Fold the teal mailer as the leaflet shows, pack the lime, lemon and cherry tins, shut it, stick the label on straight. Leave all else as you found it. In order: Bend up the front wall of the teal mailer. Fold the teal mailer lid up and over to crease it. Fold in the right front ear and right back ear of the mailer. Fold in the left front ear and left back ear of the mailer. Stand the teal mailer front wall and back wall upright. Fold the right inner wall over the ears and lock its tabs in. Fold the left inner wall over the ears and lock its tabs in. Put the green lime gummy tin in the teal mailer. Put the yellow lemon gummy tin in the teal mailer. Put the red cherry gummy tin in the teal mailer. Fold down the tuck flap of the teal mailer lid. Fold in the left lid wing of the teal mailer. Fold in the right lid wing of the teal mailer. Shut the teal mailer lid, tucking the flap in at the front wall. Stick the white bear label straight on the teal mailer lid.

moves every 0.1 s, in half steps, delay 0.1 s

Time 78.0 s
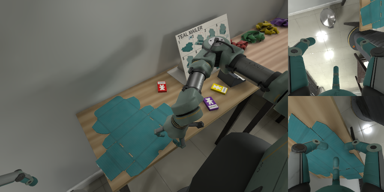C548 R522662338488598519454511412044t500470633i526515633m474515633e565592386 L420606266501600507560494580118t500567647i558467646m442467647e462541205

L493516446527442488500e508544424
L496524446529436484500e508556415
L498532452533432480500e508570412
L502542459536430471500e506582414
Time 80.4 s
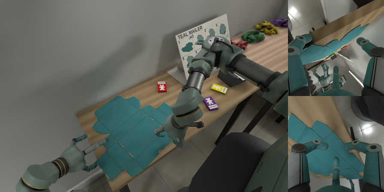C548 R521662338488598519454511412044t500470633i526515633m474515633e565592386 L445662330545558568421490561128t500567647i576467641m442467647e451629227

L638520628452526510500i464504513
L634510619456522511500i449505518
L631496610460514513500i435510521e539448658
L507488502504496499500t500506500i429511525m495497500 B500500500
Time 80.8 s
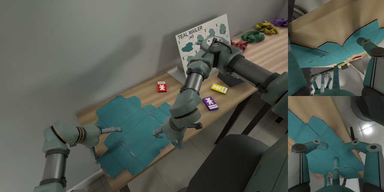C548 R520662337489598519454512412044t500470633i526515633m474515633e565592386 L455668342544582536434503575142t500567647i606460624m442467647e450618255

L507488504506494497500i422512521
Li418512520
Li420514515
Li422514513
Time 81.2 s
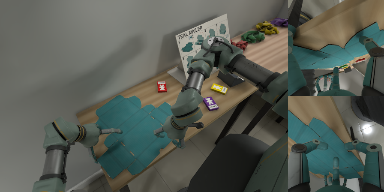C548 R521662338488598519454511412044t500470633i526515633m474515633e565592386 L452668341542584535435501576142t500573647i594458632m438464647e449616253

L528488515i423514513
L524484513i423514512
L517482512i424513511
L511482512i425512509
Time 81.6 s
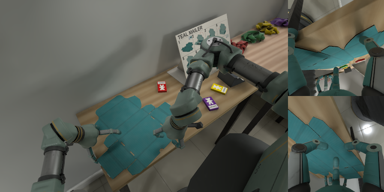C548 R521662337489598519454512412044t500470633i526515633m474515633e565592386 L451668340542584535435500576142t500573647i589455635m437464647e449616253

L508468512i426511508
L511438512i427510506
L522410520500490494500
L544400541491488505500
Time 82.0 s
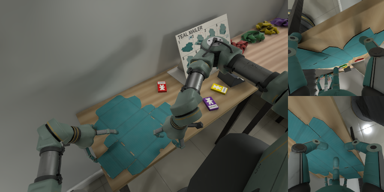C548 R521662337488598519454511412044t500470633i526515633m474515633e565592386 L448666340542583536435500576142t500573647i580452639m437464647e449615252

L572410567481486518500
L578450580465486536500i502504502
L582472593458486546500i535499503
L588490599452488554500i539498501
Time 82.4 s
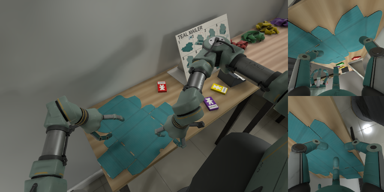C548 R522662338488598519454511412044t500470633i526515633m474515633e565592386 L455654347536587532433501574109t500573647i518463645m437464647e449606261

L584504594456490553500i525499498
L566524573465492541500i513502498
L545536545479494528500
L522532520
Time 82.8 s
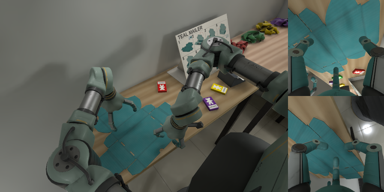C548 R521662338488598519454511412044t500470633i526515633m474515633e564592385 L468653362508599508428500570128t500573647i560462647m437464647e462594286

L510520505497500506500
L501506499
hold
L501498499500500500500
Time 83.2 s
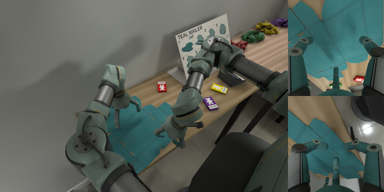C548 R521662338488598519454511412044t500470633i526515633m474515633e564592385 L471658365501600504427499569129t500573647i562464647m437464647e467595292

hold
hold
hold
hold
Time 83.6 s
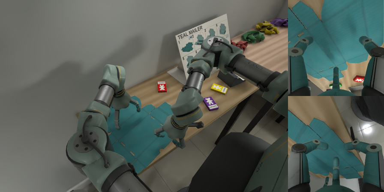C548 R521662338488598519454511412044t500470633i526515633m474515633e564592385 L471658365501600504427499569129t500573647i562464647m437464647e467595292

L502496496
L500496494
hold
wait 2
R505516506 L496524496494504503500t500496500i499501500m502501500
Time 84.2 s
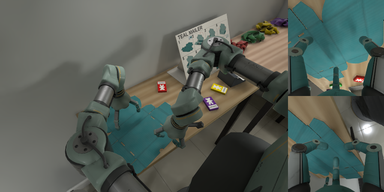C548 R521662338488598519454511412044t500470633i526515633m474515633e564592385 L470658365501600504427499568129t500573647i562464647m437464647e467595292

R507532513 L492548497490508507500t500494500i497502500m504502500
R507548516 L492564497490508507500i497502500m504502500
R501550513 L494562497t500499500i500501500m501500500
R497542508 L500558497t500493501i489506502m511507502
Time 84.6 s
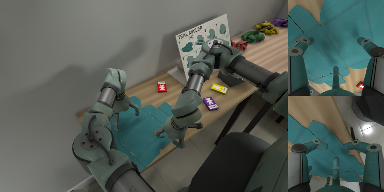C548 R522666339488598519454511412044t500470633i526515633m474515633e565595386 L469664365499600500429500571121t500568647i560465647m441466647e469598294

R494530505 L500554494t500500499i498501500m501501500
R490516507 L502540496t500494501i491505501m510506501
R488508511 Lt500502500i503498499m497499500
R485504517 Lt500502500i504497499m497498500
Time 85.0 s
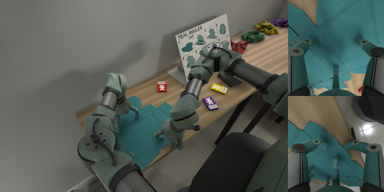C548 R521671341488598519454511412044t500470633i526515633m474515633e566599386 L469669365500600500430500571112t500565647i554469647m444468646e470601295

R484500518 Li505496499m496498500
R487492512498500504500 Lt500504499m496498500
R491480508500502511500 Lt500505499i506496500m495498501
R496468507496502525500
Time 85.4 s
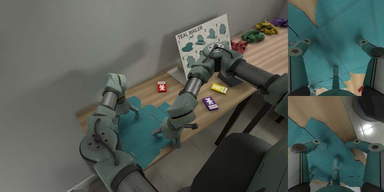C548 R519671343488598518454511412047t500470633i530517634m474515633e567599387 L469669365500600500430500571114t500566647i555468646m444467646e471602295

R498458507493502539500i494498498 L502530493i507496500m494498501
R500448508490502548500i492497497 Lt500499500i508496500
R498440513487502551500i490497497
R492432515486498546500i489497496e599504535 Li508496499m493498500
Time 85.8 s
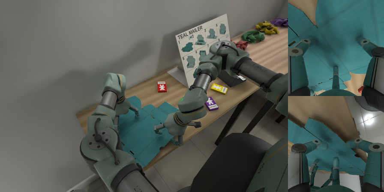C548 R519666343470594515453499412048t500470633i532517635m474515633e575600391 L469669365501600499430501571117t500568646i557467647m444467646e471602296

R487430518489492541500i488496496e591498530 Li506497499
R477426522493484531500i487496495e574480523 Lm493497501
R467422529501478521500i487496495e550464516 Lt500498501i503499500m493497501
R456420535507478516500i486495495e532452511 Li501500500m492497501
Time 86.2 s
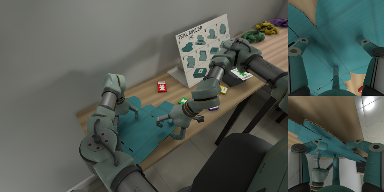C548 R518655345452587507459484410047t500470633i530517633m474515633e588600395 L469670365501600500430501571121t500568646i562464646m443467646e471602295

R451424544510480513500 Li500501500
R445430552511490512500i488494498 Lm496499500
R440438556510498510500 Lt500494501i493504502m505503501
R442438555512504510500i495496500 Lt500489501i486508503m512506501
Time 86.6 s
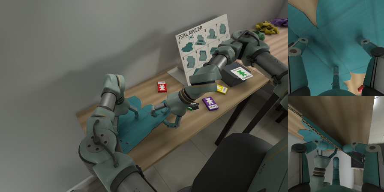C548 R511644351446584505469486406040t500470633i520514630m474515633e593593397 L468669365501600501430500571121t500568647i562464646m443467647e470602295

R442438552512506510500i498498501 Lt500487501i482511503m515509501
R442442558509508519500i500499501 Lt500488501i483510503m514509502
R442452561502508526500i501500501e514506503 Lt500493500i486508502m510507501
R446466559498508527500i502501501e521518505 Lt500499500i489505502m506504502
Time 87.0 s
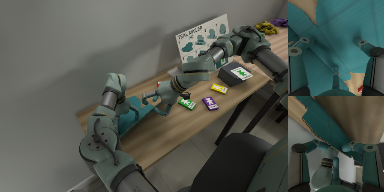C548 R502635360440579512467489406040t500470633i521512631m474515633e591588396 L469669365501600500430501571112t500560647i560467646m445468646e471602295

R456478547497506520500i502501501 Lt500502500i491504502m504502502
R490496510500502503500i501501500 L500530494t500503500i492503501m503501502
R525516468505496485500i501501500 L500524494t500504500i493502501m501501502
R556542431507492463500i501501500 L500520494i494502501m501500502
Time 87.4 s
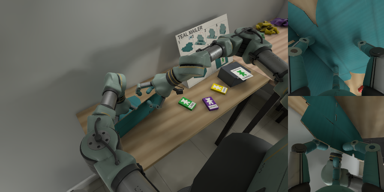C548 R496631366433574512466484407042t500470633i524513632m474515633e594590397 L469669365501600499430501571112t500560647i560467646m445469646e471601296

R571568412513488447500i501501500e428458479 L500514494t500505500i495502501m500500501
R574604406523492431500e375458458 L500510494i496501501m500499501
R566628413536494425500e339464437 L500506494i497501501e504508502
R550606436533498442500 Lt500504500m499499501e505508506
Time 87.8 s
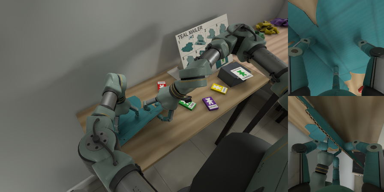C548 R507643354455588516468501405044t500470633i526515632m474515633e585585395 L469669365500600500430500571112t500563647i557467647m445468646e470601295

R529564464524498464500 L500504494
Ri501500500
Li501500500
hold
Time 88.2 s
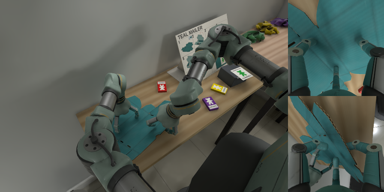C548 R512654348474593527471519406044t500470633i526515632m474515633e568582387 L469669364500600499430500571114t500566647i556468647m443468646e470602295

hold
Lt500501499i502499499m499498500
Lm498498500
hold
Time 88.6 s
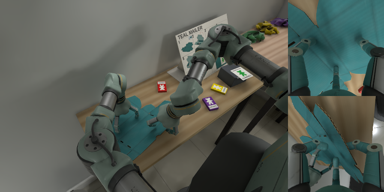C548 R512654348474593527472519406044t500470633i527515632m474515633e567582387 L469669365500600499430500571116t500566647i557467647m443468646e470602295

Li501500500m498498500
Ri499500500
L501498499500500500500m498497500
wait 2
L503496497m498498500
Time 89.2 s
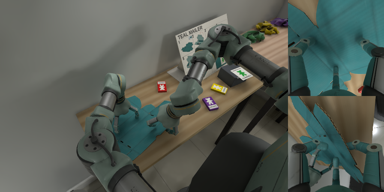C548 R512654348474593527472519406044t500470633i526515632m474515633e567582387 L469669365500600499430501571118t500566646i558467646m442466646e470602294

hold
L502498496
R501500499 L502500496498500504500
R501500499500502500500 L503502494m500501500
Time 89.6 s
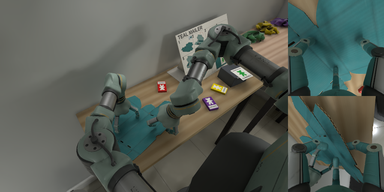C548 R512654348474593527472519406044t500470633i526515632m474515633e567582387 L469669365500600499430501571119t500566646i558467646m441465647e470602294

L503502494498500504500
Lm501501500
Lm502501500
Lm502501501
Lm503501501
hold
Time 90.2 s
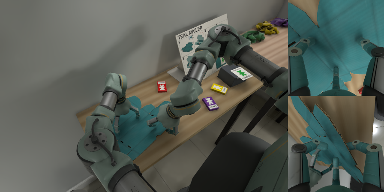C548 R512655348474593527471519406044t500470633i526515632m474515633e567582387 L469669364499600499430500571119t500567646i558467646m440466646e470602295

Lm504501501
hold
Lm505502501
hold
R500498497 Lm505502502
R499498496 Lm506502502
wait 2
Lm506502501
hold
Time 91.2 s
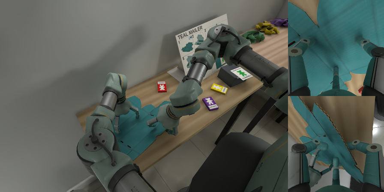C548 R512655348474593527471519406044t500470633i526515632m474515633e567582387 L469669364499600499430500571119t500567646i558467646m441466647e470602295

Lm507502501
hold
R501500499 L500498497
R503502497 L500490494m507503501
R504508496 L506472486504500510500
R507512493 L514452471512500516500
R509516492 L524436455519500523500m498499500
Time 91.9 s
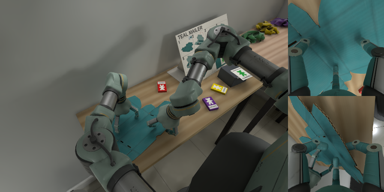C548 R512655348474593527471519406044t500470633i526515632m474515633e567583387 L469668364498600499430500571115t500567646i558467646m446468647e469601294

R510524488 L529446443527500529500m496498499
R512536486 L532466437533500535500m495498499
R512548486 L533488433536500538500
R510556488 L535500435537500539500
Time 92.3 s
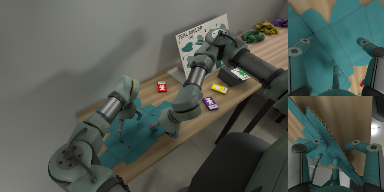C548 R514660346474593527471519406044t500470633i526515632m474515633e566585387 L473660356481597514432477569117t500567646i558467646m443467647e460596284

R510552490497498506500 L530510447530500529500e478498465
R510546490495500510500 L521522467519500518500e491502484
R510532493494500511500 L510528485
R509518495497500508500 L504530493
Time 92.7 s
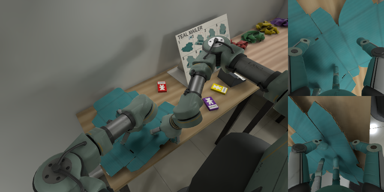C548 R515668345472592526470517406044t500470633i526515632m474515633e566593387 L476662349466590528437456564118t500567646i558467646m442467646e456596277

L503530497
L503530497e503514503
L500534497e507510510
L497538497m498497501e507508510
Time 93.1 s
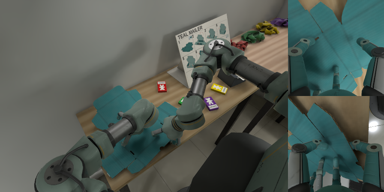C548 R516670344469592525470515406045t500470633i527516634m474515633e568596388 L477665349467590530437456564116t500567646i558467646m443469646e455598276

R500490500 L497536500e507510510
R501482499 Lm498494501e507512510
R498470504494500505500i497498497 L494534500i499498501m497493501
R491460511490500512500 Li498497501m496492501
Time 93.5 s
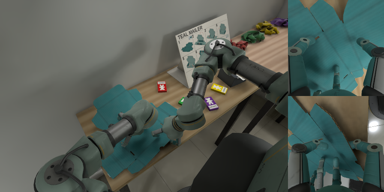C548 R516669344469592525470516406047t500470633i529517635m474515633e568595388 L477666349469590530436457564115t500567646i559468646m444471646e455597276

R484456521481500521500i495497496 Lm496491501
R479458528477500528500i494497495e589512537 Lm495490501
R475464535472500532500i492497494e602526536 Li497496502m495489501
R469470540472502535500i490496494e604536531 Lm494488500
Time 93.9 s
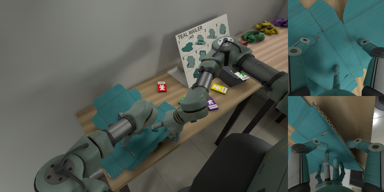C548 R514664347459590517469504405047t500470633i531517634m474515633e576596391 L477666349469590530436457564115t500567646i559468646m444471646e456596276

R466480543475502535500i490496494e597544524 Lm494487500
R465490544478504532500i489496495e584548517 Lm493486499
R466498543482504531500e573546511 Lm493485499
R468506541485504525500i489496496 Li497496501
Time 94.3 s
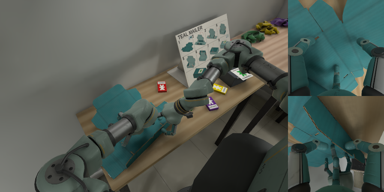C548 R509660352444582506469486406046t500470633i529516632m474515633e591602396 L477666349469590529436457564115t500567646i559467647m444471647e456596277

R484506521493502513500 L496530496m492484498
R503500497503500494500 L496524496i496497500m492484498
R522496471513498479500i495497499 L497518494m491483498
R532498456521496467500i497498500 L499514496
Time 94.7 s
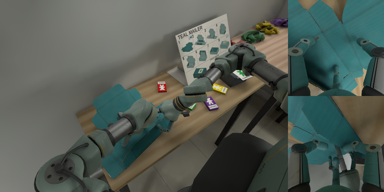C548 R506661355439579504469480407041t500470633i522514629m474515633e597606396 L477665349468590529436457563116t500567646i558466647m444469647e456596276

R535506453525496463500i499498501 L502508496m492483497
R535514456525498463500i501500502e402450477 L504504496m492484497
R528514468521498472500i503500502e419460478 L504504496i499501500
R519508479513500482500i503501502 Li501502500
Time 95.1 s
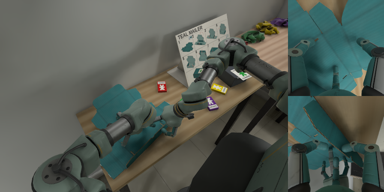C548 R511662349454588513469497405040t500470633i521513630m474515633e585599394 L476665349468590530436456563119t500567646i555464647m441465647e455596276

Ri503501502 Li502502500
Ri503501502 Li502502500m497491497
Ri503501501 Lm498491497
Lm499492498
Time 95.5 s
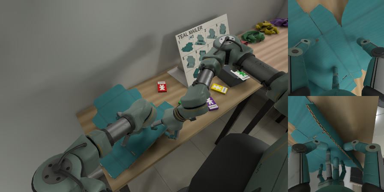C548 R513663347459590516469503405043t500470633i524514633m474515633e578595392 L476665349468590530436456563121t500567646i557466647m438462647e455596276

Ri502501500 Lm499493499
Lm500494499
L504506496
Ri499500500 Lm501495499
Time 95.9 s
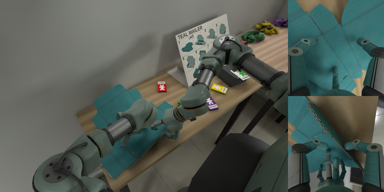C548 R513663347459590516469503405045t500470633i527515633m474515633e578595392 L476665349467590530436456563120t500567646i557467647m439463646e455596276

hold
R503494500t500497501i502501502m497502502 Lt500497501i497502500m504500501
R513468505t500494506i511506512m489506511 L504500496497500503500t500489501i490506500m512507501
R522438512500498500500t500480514i517510514m486508512 L503488494497498503500m512508501
R522414523501492499500t500477511i521512509m479512509 L486458483t500493500i491506500m512507501
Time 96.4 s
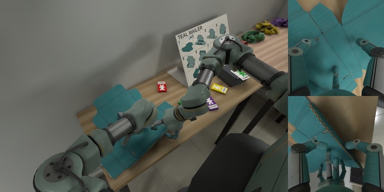C548 R514662347459590516469503405053t500467635i531518638m470518637e578594392 L477665349467590529436456563113t500562647i553469647m441466646e456596277

R507406534503482497500t500473506i521512503m478513504 L470426465500498500500t500496500i496502500m505503501
R467422550507462490500t500475501i522513500m476514502e532440505 L456410442500494489500t500497500i497502500m504503500
R423444564510442485500t500478500i520512499m478512500e504448496 L451416425504490472500t500496500m504502500
R387464576513424479500i513508499e474454486 L452442414507480449500t500500499m504502500
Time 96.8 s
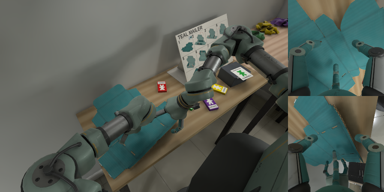C548 R515649352459590514476505403116t500435647i558533647m443533647e586585395 L473657345467590528435456562092t500554647i546474647m452472647e453590272

R373474581512416478500t500492500e446466477 L455468408511474430500t500499500
R370476581512414478500t500494499e426470468 L460486405511470418500i497501500m502502500
R375476580512416478500t500497499e407472456 L465492407512468414500i499500500m501501500
R382476576513418479500t500499500e390478444 L470494410512468417500t500495499i494503499m506504499
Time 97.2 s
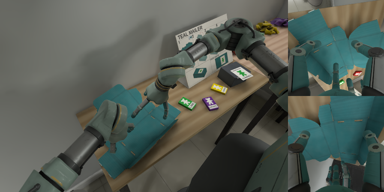C548 R500645363466594506512511401142t500420647i571541646m429541646e580579392 L467651334488595529420473554088t500553647i545474647m455474647e445593249

R387476573513422482500 L473496413511470421500t500499500i501500500m500499500
R399478565512430483500 L475500424511474430500m499499500
R416482554510442488500 L482510446507480449500t500501500
R432486545507454490500 L490518466505488468500
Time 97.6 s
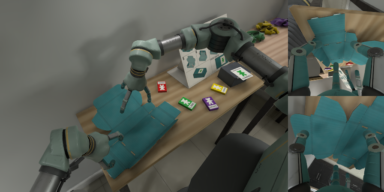C548 R479642376477597499558512419142t500418647i571541646m429541646e563575383 L463650318528589537408513537084t500551647i543475647m457475647e443602226

R444488539507460493500 L498526480502492482500
R451490538506464492500 L502528487502496487500
R458490531506470495500 L500526489502496490500m499500500
R473490518504480496500 L500518492
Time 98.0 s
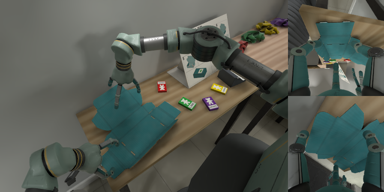C548 R469640382483599497576511436142t500418647i571541646m429541646e549577372 L461654314539583541409526532085t500551647i544475647m457475647e445607219

hold
hold
hold
hold
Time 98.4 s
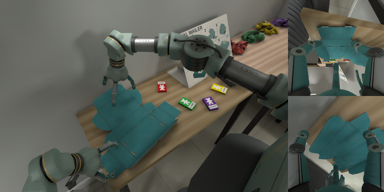C548 R465639385486599497582510443142t500418647i571541646m429541646e541580365 L461656313541581542410529532085t500551647i544475647m456475647e445609218

hold
hold
R504498496
hold
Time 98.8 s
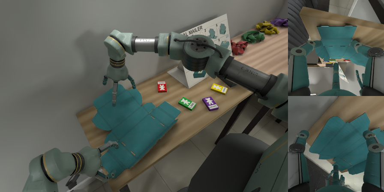C548 R465639385486599498581510443142t500418647i571541646m429541646e541580365 L461656313540581542410529532086t500551647i544475647m456475647e445609218

hold
L506496503
hold
hold
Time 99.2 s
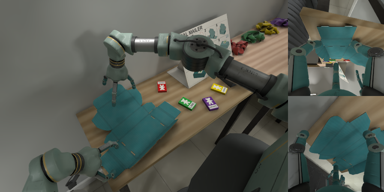C548 R465639385486599498581511443142t500418647i571541646m429541646e541580365 L461656313540581542410529532086t500551647i544475647m456475647e445609218

hold
hold
R507504499 L503516500
R509514497499498501500 L503536500
R510528499 L503552500
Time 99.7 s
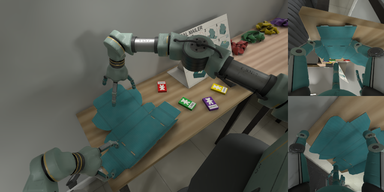C548 R465640385486599498581511443142t500418647i571541646m429541646e541580365 L461657313540581542410529532086t500551647i544475647m456475647e445609218

R509538497 L503556500
R511544495 L503554500
R513544490 L503548500
R517532486500500500500 L504532499
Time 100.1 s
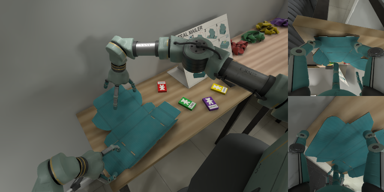C548 R465645385485599497582510444142t500418647i571541646m429541646e542582366 L461665314541581542410529532086t500551647i544475647m456475647e446613219

R522518482499500499500 L506526497
R526490478496500493500 Lt500503501
R530460474493498490500 L507524499497498497500i503503501
R547422459489498483500t500504501 Lt500504501i504504501
